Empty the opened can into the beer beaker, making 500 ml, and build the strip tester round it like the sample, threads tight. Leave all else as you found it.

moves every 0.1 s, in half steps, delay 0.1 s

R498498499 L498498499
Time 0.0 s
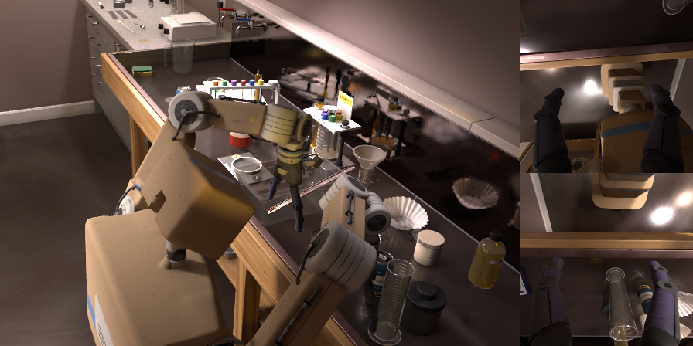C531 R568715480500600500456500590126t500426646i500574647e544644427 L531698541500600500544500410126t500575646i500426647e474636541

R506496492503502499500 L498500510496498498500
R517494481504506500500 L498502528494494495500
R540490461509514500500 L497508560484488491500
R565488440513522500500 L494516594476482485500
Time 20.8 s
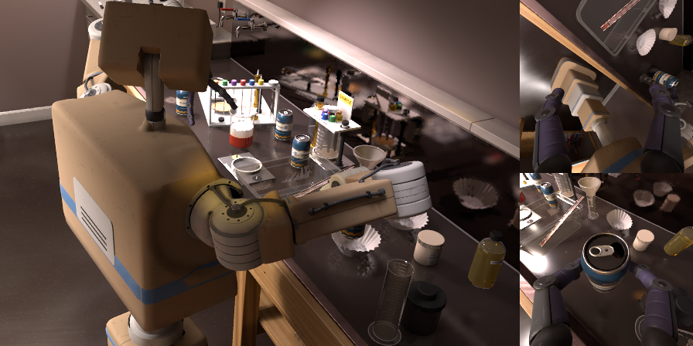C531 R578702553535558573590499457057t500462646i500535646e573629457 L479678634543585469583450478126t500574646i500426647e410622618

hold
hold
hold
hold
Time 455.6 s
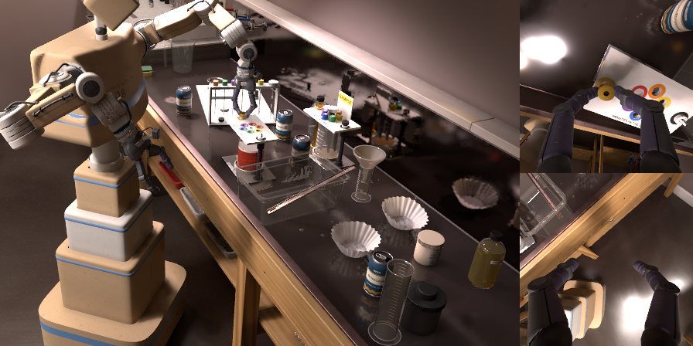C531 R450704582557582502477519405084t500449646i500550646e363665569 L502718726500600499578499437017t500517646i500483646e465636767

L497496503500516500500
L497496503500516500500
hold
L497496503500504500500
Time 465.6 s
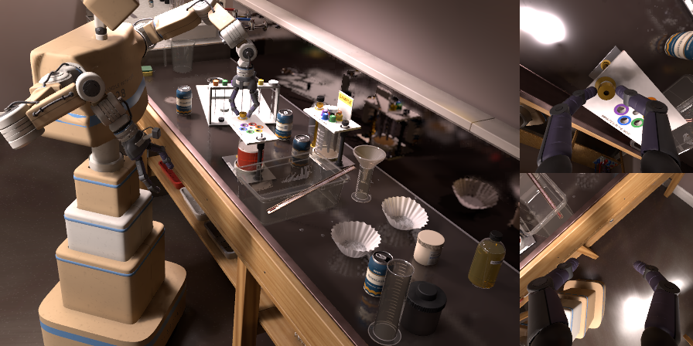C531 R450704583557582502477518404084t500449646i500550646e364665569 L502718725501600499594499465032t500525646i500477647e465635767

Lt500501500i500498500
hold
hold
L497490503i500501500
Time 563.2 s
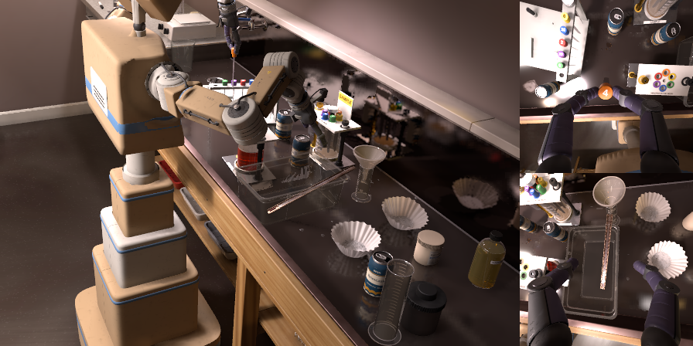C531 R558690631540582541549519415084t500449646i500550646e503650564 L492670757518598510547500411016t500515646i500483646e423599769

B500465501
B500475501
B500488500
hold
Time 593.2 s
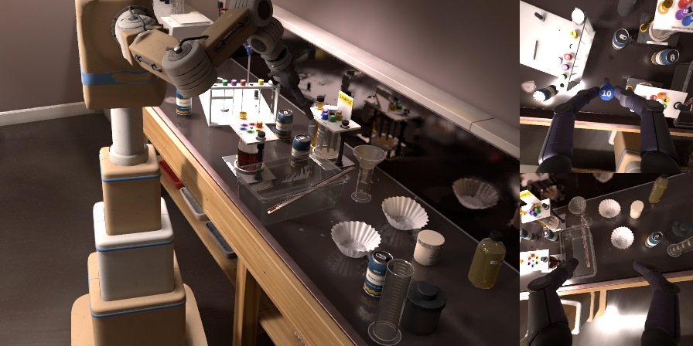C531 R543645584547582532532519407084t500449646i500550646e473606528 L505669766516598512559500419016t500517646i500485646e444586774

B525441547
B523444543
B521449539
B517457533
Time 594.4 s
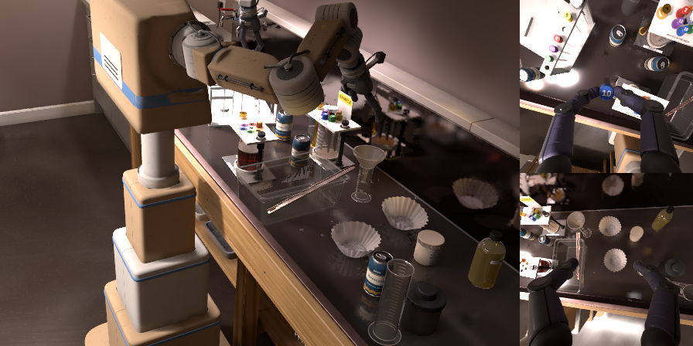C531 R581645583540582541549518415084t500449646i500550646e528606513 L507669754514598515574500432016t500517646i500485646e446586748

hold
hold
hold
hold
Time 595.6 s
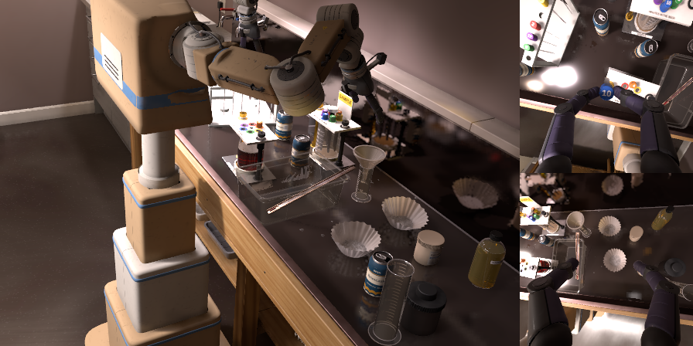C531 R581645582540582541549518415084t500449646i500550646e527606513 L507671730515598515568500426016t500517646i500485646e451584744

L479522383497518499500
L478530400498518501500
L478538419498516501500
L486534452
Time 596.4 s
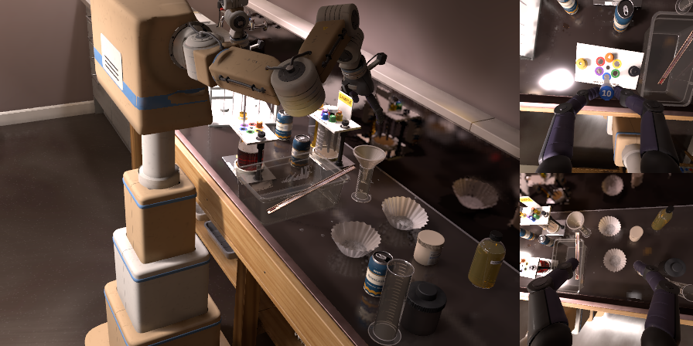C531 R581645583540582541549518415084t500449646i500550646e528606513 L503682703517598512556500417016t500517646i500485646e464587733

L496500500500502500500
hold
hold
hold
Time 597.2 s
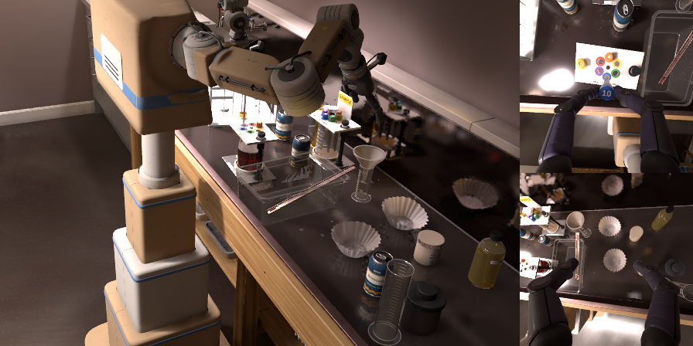C531 R581645582540582541549518415084t500449646i500550646e528606513 L503682703517598511555500416016t500517646i500485646e464587733

hold
hold
L496500500
L496504500
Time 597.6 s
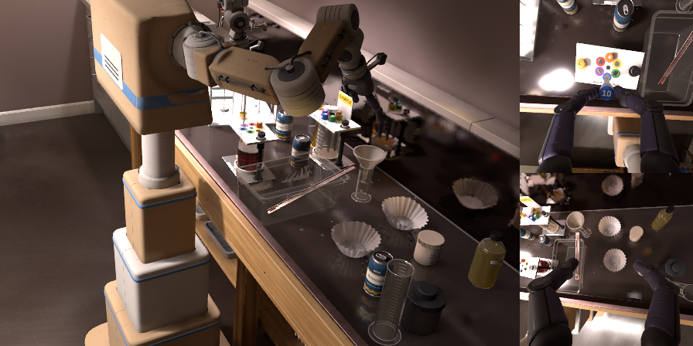C531 R581645582540582541549519415084t500449646i500550646e528606513 L503682703517598511555500416016t500517646i500485646e464587733

L496510500
L496516500
L497524499
L498536501
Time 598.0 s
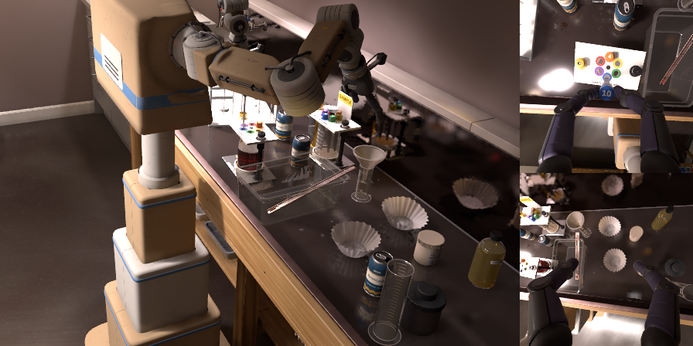C531 R581645582540582541549518415084t500449646i500550646e528606513 L503686703517598512555500416016t500517646i500485646e465590733

L497560502
L497582502
L497592502
L497590502
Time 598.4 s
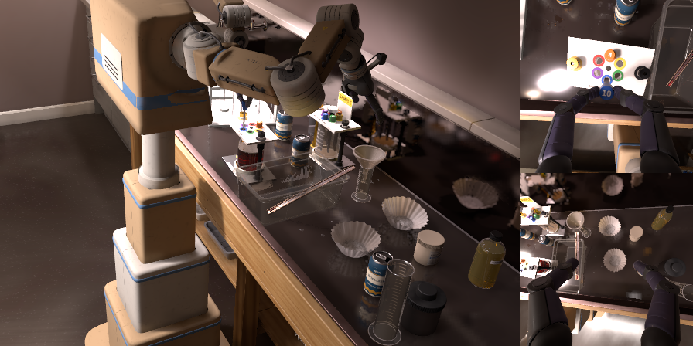C531 R581645582540582541549518415084t500449646i500550646e528606513 L503700703517598512555500417016t500517646i500485646e468598733

L496568500
L497542499
L496522500e506514494
L497510499
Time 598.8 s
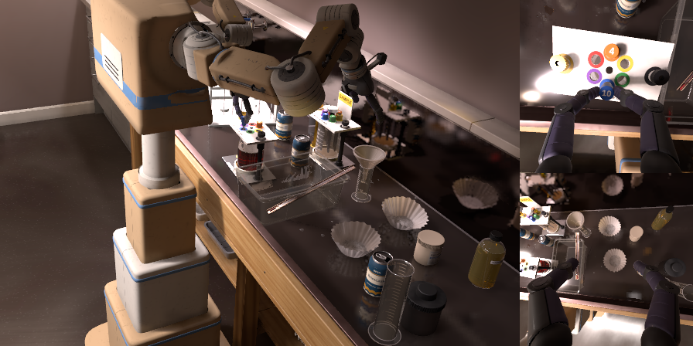C531 R581645582540582541549518415084t500449646i500550646e528606513 L503713703517598512555500416016t500517646i500485646e470610732

hold
L496500500
hold
hold
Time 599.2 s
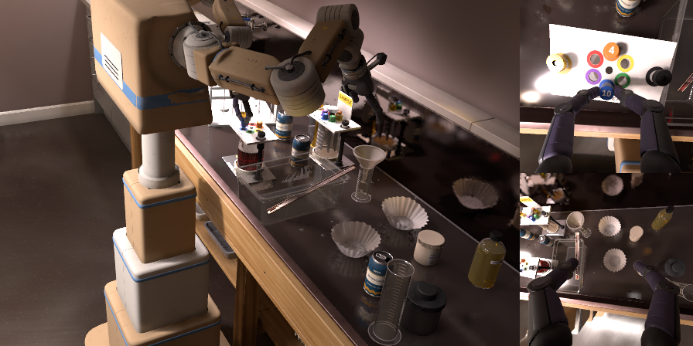C531 R581645582540582541549519415084t500449646i500550646e528606513 L503714703517598512555500416016t500517646i500485646e471611731

L498500501
hold
L496504500
L496508500
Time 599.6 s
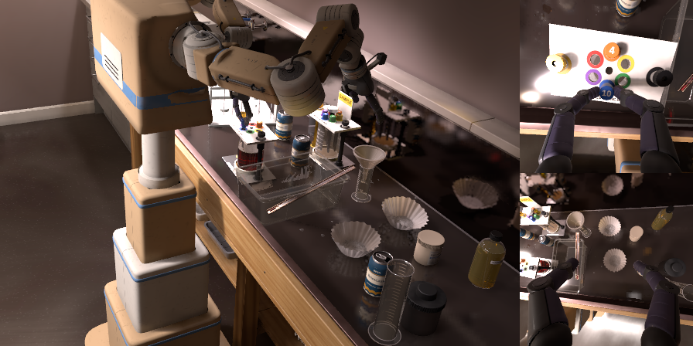C531 R581645582540582541549518415084t500449646i500550646e528606513 L503715703517598511555500416016t500517646i500485646e471611731

L496510500
L496510500
L496512500
L497510502
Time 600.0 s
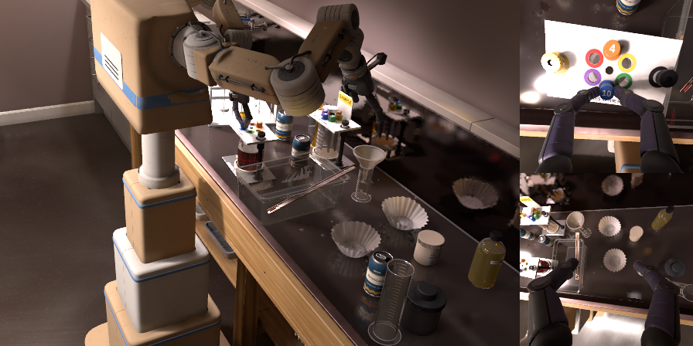C531 R581645582540582541549518415084t500449646i500550646e528606513 L503718703517598511555500416016t500517646i500485646e471613731

L498506501
L497504499
hold
L497498502
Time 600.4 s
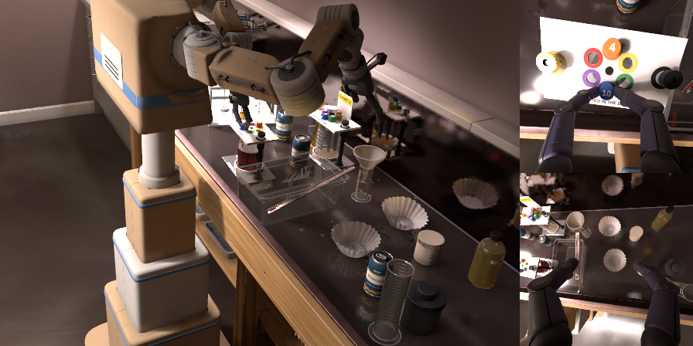C531 R581645582540582541549518415084t500449646i500550646e528606513 L503719703517598511555500416016t500517646i500485646e471614730

hold
hold
Lt500486494i500519492
Lt500495499i500507498
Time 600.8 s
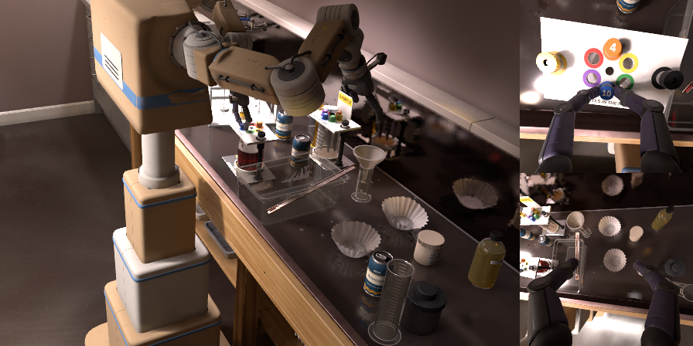C531 R581645582540582541549518415084t500449646i500550646e528606513 L503719703517598511555500416016t500517646i500485646e471615731

Lt500501500i500499500
Lt500503500i500497500
Lt500505500i500495500
Lt500507500i500493500
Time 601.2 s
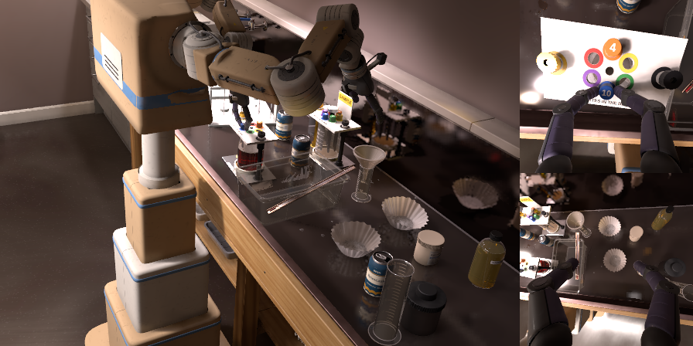C531 R581645582540582541549519415084t500449646i500550646e528606513 L503719703517598512555500416021t500519646i500482647e471614731

Lt500504500
Li500497500
L496496500i500498500
L496484500
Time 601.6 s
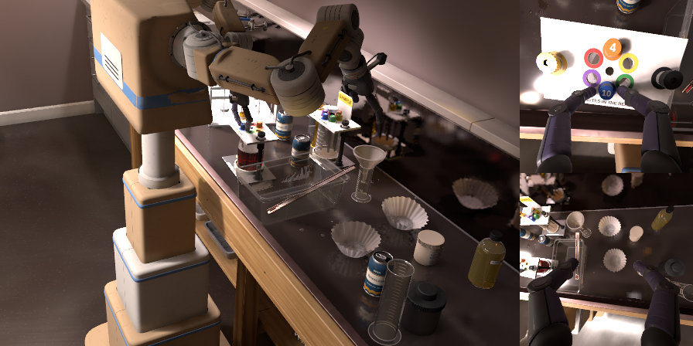C531 R581645582540582541549519415084t500449646i500550646e528606513 L503719703517598511555500416031t500524646i500477647e471614731

L497472499
L497466499i500501500
L496466500i500501500
L498476501
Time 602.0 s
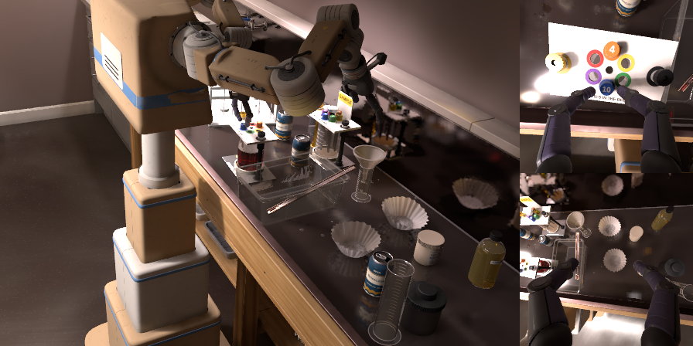C531 R581645582540582541549519415084t500449646i500550646e528606513 L503714703517598511555500416032t500524646i500476647e471611731

hold
hold
L496498500
L494496502t500501500i500498500
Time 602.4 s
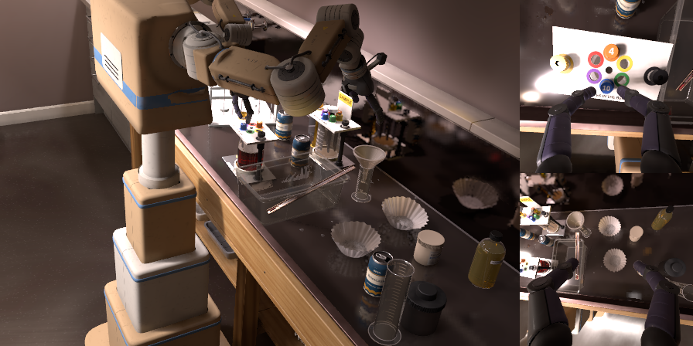C531 R581645582540582541549519415084t500449646i500550646e528606513 L503712703517598511555500416031t500524646i500477647e470609731

L494486506497502502500
L494476516494504506500
L488472544493502512500
L480472572492498517500
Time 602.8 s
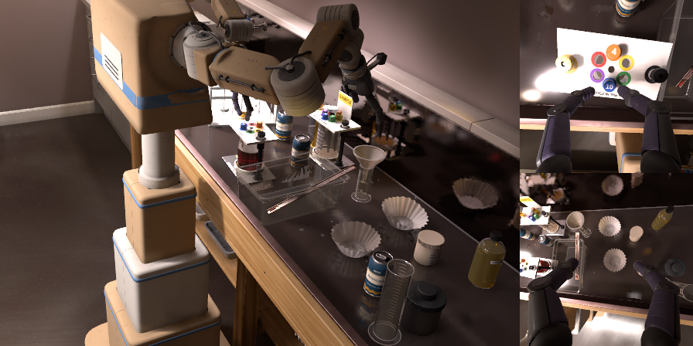C531 R581645582540582541549519415084t500449646i500550646e528606513 L502709705514599509553500416034t500525646i500475647e469607734

L475482595492492517500
L474492607495486515500
L472498611499482513500
L471498609499480510500
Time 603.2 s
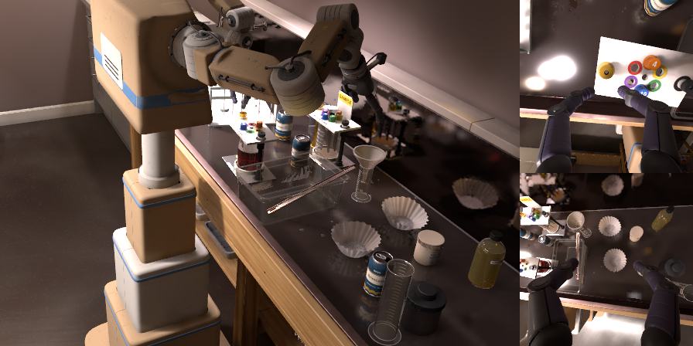C531 R581645583540582541549518415084t500449646i500550646e528606513 L498707726503600505559502420034t500525646i500475647e459604743

L471500602500482507500e460512533
L473500587500484504500
L477500565499488503500
L485498543500492500500
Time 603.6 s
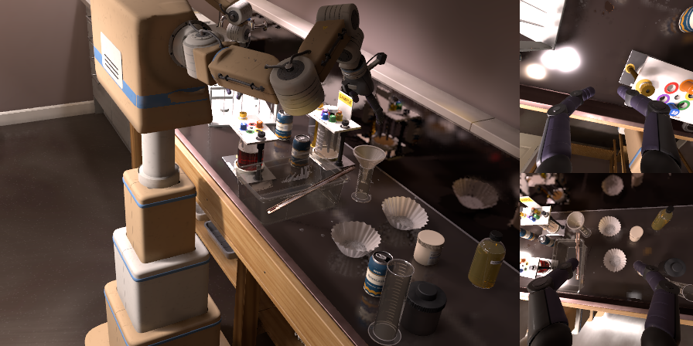C531 R581645582540582541549518415084t500449646i500550646e527605513 L492707746497600504569505428034t500525646i500475647e451605750

L493498519
hold
hold
hold
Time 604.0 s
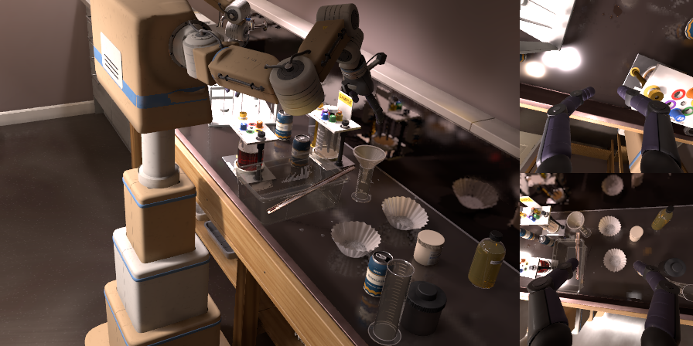C531 R581645582540582541549518415084t500449646i500550646e527605513 L491707750497600504571505429034t500525646i500475647e448606752

hold
hold
hold
hold
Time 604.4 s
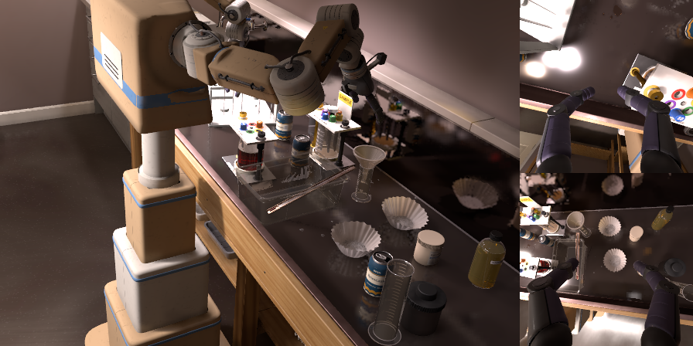C531 R581645582540582541549518415084t500449646i500550646e527605513 L491707749497600504571505429034t500525646i500475647e449606751

B499502496
B495508486
B489516472
L491496501 B484524458
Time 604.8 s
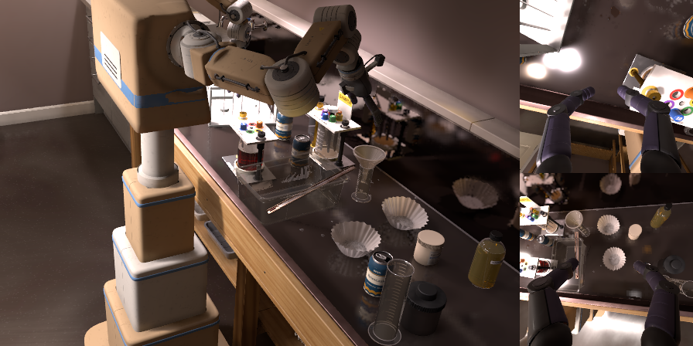C531 R579646579540582540547519414084t500449646i500550646e524605512 L493707749497600504568505427034t500525646i500475647e449606752

L490496503500498500500 B481531445
L494498502 B478538435
B476541430
B475543427
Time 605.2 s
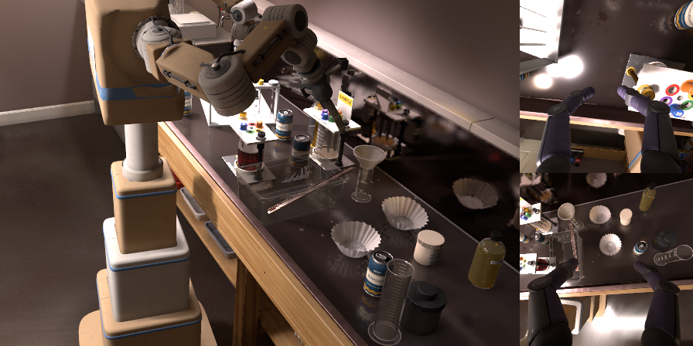C531 R554645566547582532532518407084t500449646i500550646e493605508 L498707747498600505556505417034t500525646i500475647e456606757

B475542427
B476540431
B479535439
B482529450
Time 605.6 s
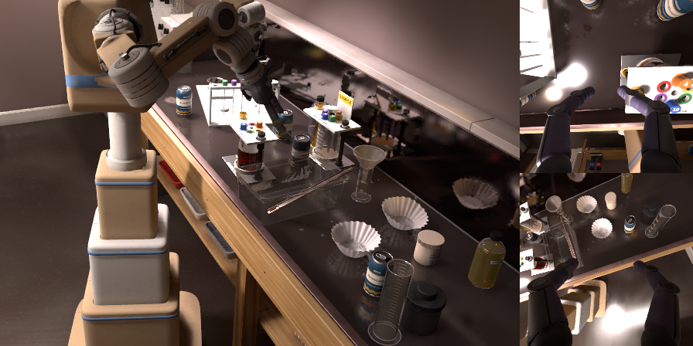C531 R522645555553582522512519402084t500449646i500550646e450605511 L505707743498600505538505407034t500525646i500475647e467606761

B487520464
B492512478
hold
hold
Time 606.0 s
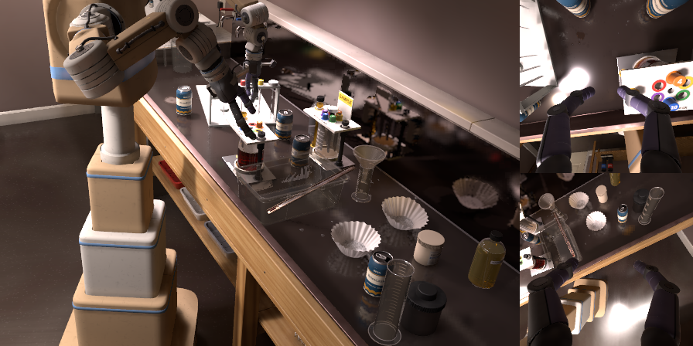C531 R507645552554582517502518402084t500449646i500550646e428605516 L508707742499600505529505404034t500525646i500475647e473606763

hold
hold
hold
hold
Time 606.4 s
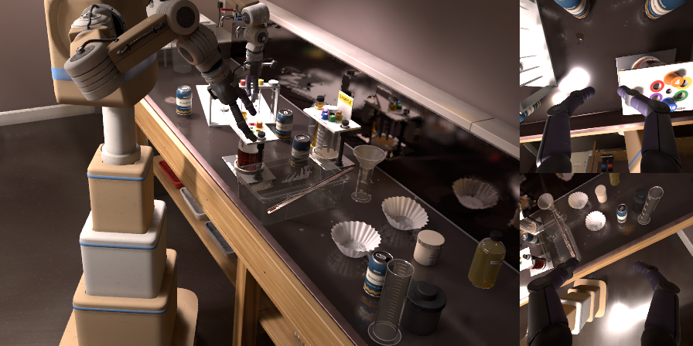C531 R508645551554582517503519402084t500449646i500550646e427605516 L509707741499600505529505404034t500525646i500475647e472606763

hold
hold
hold
hold
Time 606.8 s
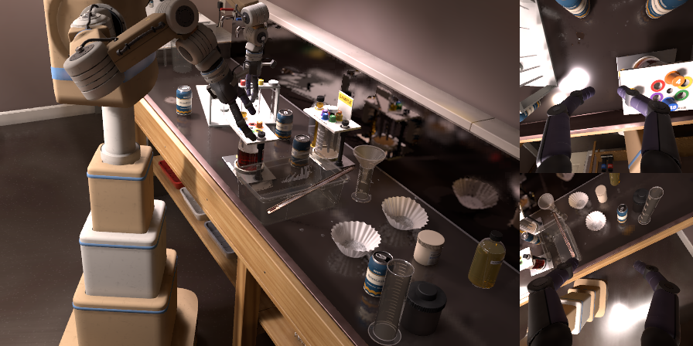C531 R508645552554582517503518402084t500449646i500550646e427605516 L509707741499600505529505404034t500525646i500475647e472606763

L499498518500498500500
L505498541498494499500e490510518
L512498575499488497500e482516533
L516500604499482497500
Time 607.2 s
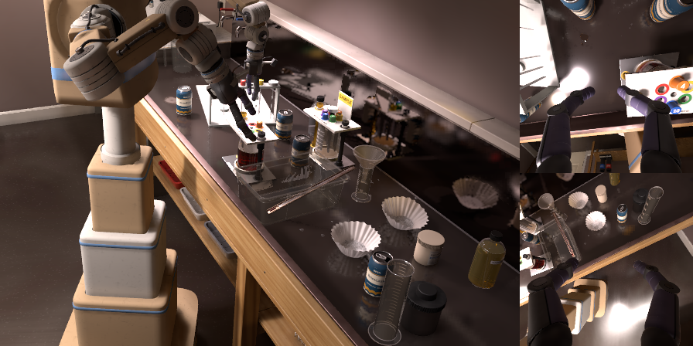C531 R508645551554582517503519402084t500449646i500550646e427605516 L510707746499600504532504405034t500525646i500475647e471606765

L518500621498480495500
L518496626500480491500
L516494629501482489500e477520531
L514494628502486488500e480520523
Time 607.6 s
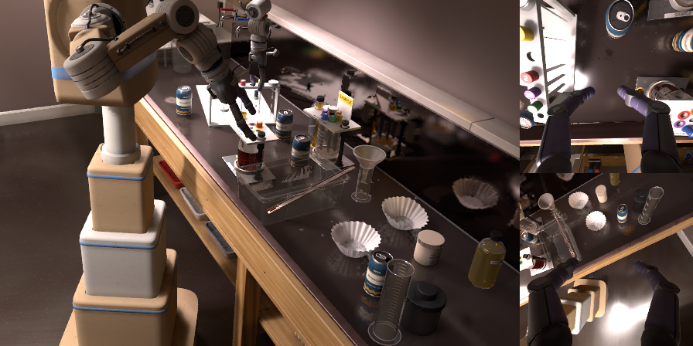C531 R508645552554582517503518402084t500449646i500550646e427605516 L514707772503600504545502411034t500525646i500475647e466609773

L510496628504488484500e480518523
L509494626508490481500e484522521
L504502614509492484500e490528510
L502510592509496487500
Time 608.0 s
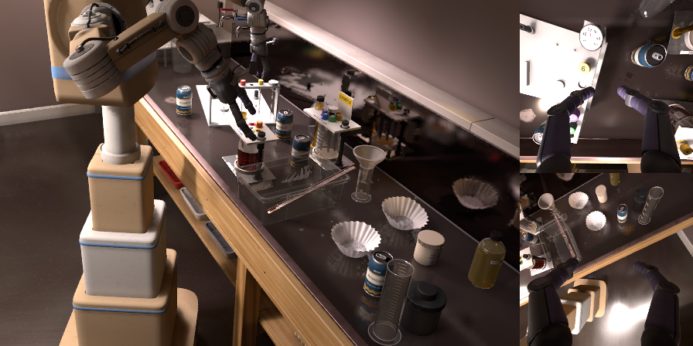C531 R508645552554582517503518402084t500449646i500550646e427605516 L518707802514599508553499415034t500525646i500475647e460614779

L502518551
L500518516505500496500
L498516499
L496508498
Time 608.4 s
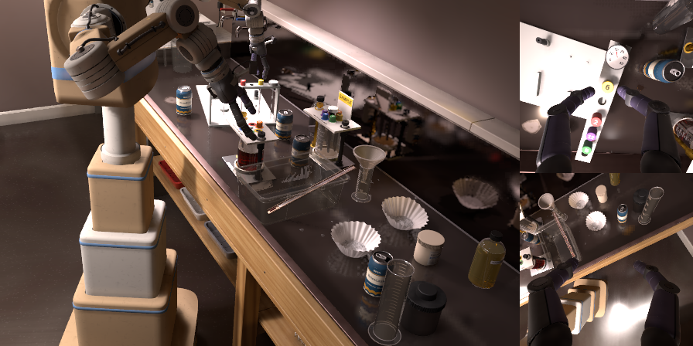C531 R508645552554582517503518402084t500449646i500550646e427605516 L518711809517598511554500416034t500525646i500475647e460618779

L496502498
hold
hold
hold
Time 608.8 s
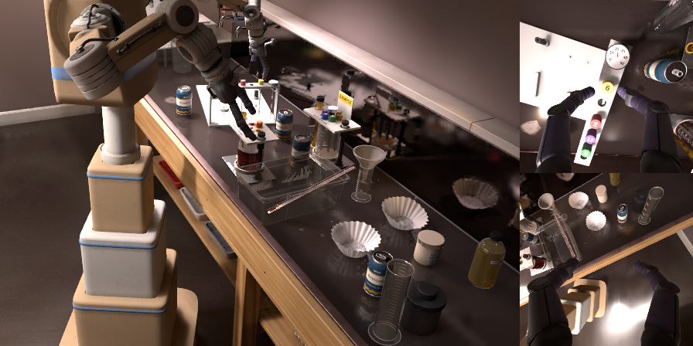C531 R508645552554582517503518402084t500449646i500550646e427605516 L518712809518598511554500416034t500525646i500475647e460619778

hold
hold
L497496496
hold
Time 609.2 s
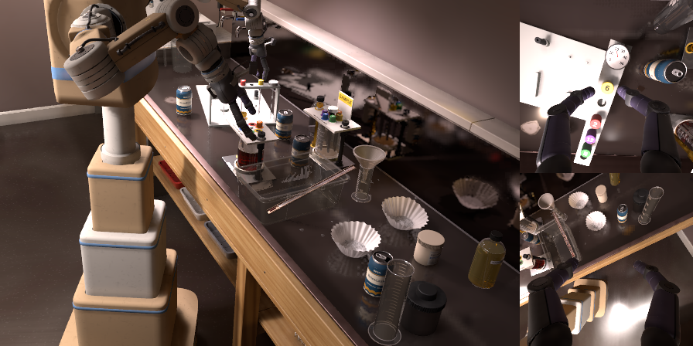C531 R508645552554582517503518402084t500449646i500550646e427605516 L518712809518598511554500416034t500525646i500475647e460619778

hold
hold
L496500498
L496504498
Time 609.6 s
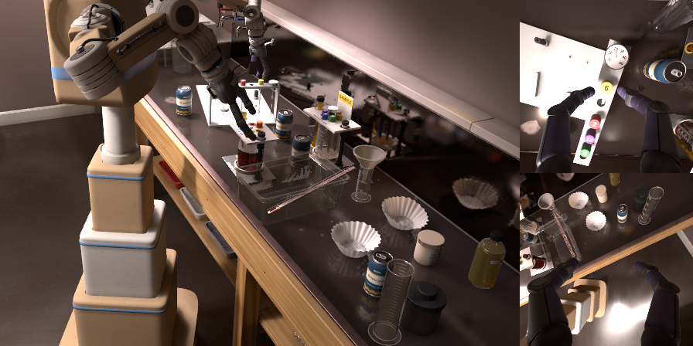C531 R508645552554582517503518402084t500449646i500550646e427605516 L518712809518598511554500416034t500525646i500475647e460619778

L496512498498500499500
L496520498
L496522498
L496518498
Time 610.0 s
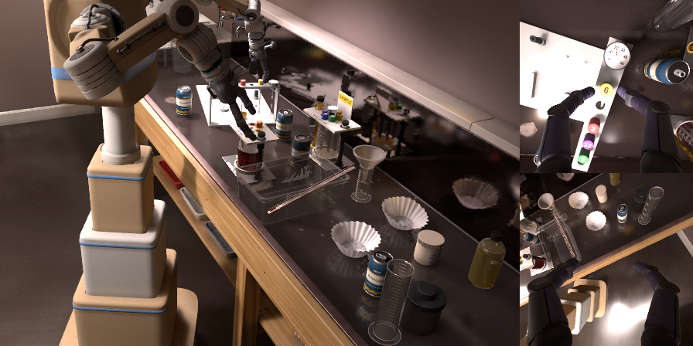C531 R508645552554582517503518402084t500449646i500550646e427605516 L518716808518598511554499416034t500525646i500475647e461622777

L496510498
L496504498
hold
hold
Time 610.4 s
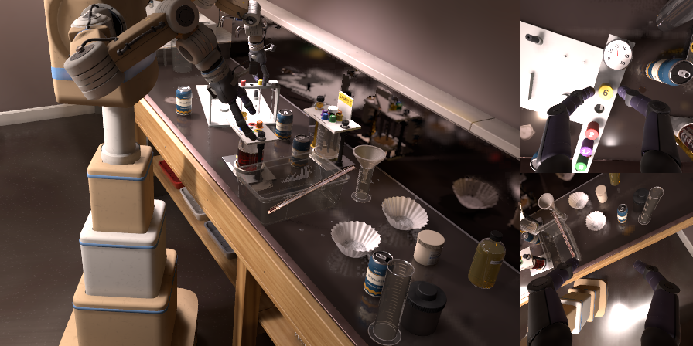C531 R508645552554582517503518402084t500449646i500550646e427605516 L519718808518598511554499416034t500525646i500475647e462624776

hold
Lt500495500i500505500
hold
Li500505500
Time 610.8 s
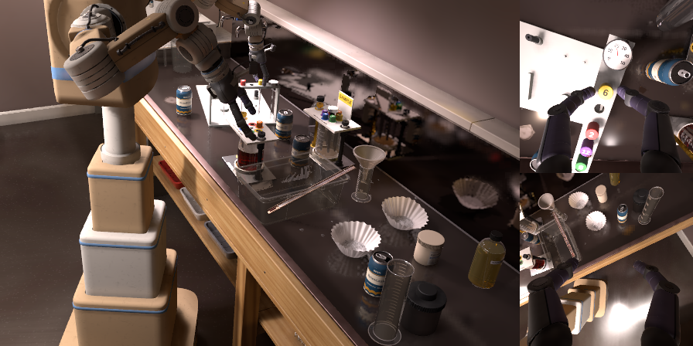C531 R508645552554582517503518402084t500449646i500550646e427605516 L519718808518598511554499416028t500522646i500478647e462624776

Lt500495500i500505500
Lt500495500i500505500
Li500505500
Lt500499500i500502499
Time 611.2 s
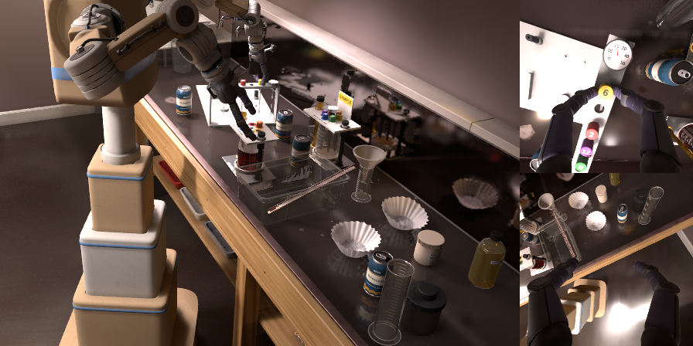C531 R508645552554582517503518402084t500449646i500550646e427605516 L519718808518598511554499416020t500518646i500481647e462624776

Lt500494498i500511496
Lt500487494i500520491
Lt500483492i500525488
L496496498i500524489
